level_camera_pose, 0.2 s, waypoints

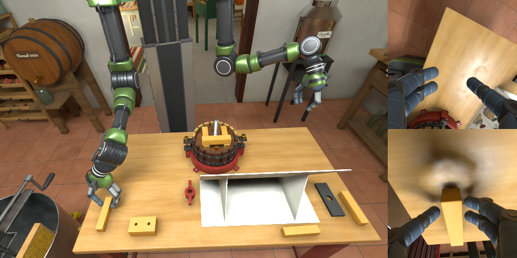R -358 702 347, 0 95 -30, 100 0 1, 33, tips 0 -26 145, 12 25 146, -12 24 147. L 465 517 692, 0 100 0, 36 0 -93, 40, tips 0 29 146, 12 -27 147, -12 -28 147. Base. Camera 730, -2 68 73, 100 3 0
R411675337500595470600500501033t500500500i500500500m500500500 L616629423500600500536500407040t500500500i500500500m500500500 B500500500

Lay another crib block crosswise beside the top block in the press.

R411677337501595470600500501026t500504500i500496500m500495500 Lm500501500 B500501500
